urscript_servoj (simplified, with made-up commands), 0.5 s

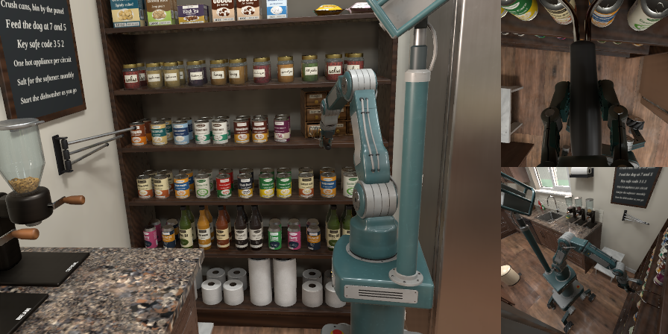R joints 72 21 94 -2 36 5, 199 -573 133, 13 -47 -88, -97 -24 -1, 24. Base. Camera 99 1253 565, 23 -93 -28, -97 -22 -5
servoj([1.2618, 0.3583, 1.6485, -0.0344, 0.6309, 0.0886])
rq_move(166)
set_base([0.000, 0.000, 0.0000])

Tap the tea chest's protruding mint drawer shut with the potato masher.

servoj([1.2624, 0.3776, 1.6208, -0.0315, 0.6327, 0.0851])
rq_move(255)
set_base([0.000, 0.000, 0.0001])
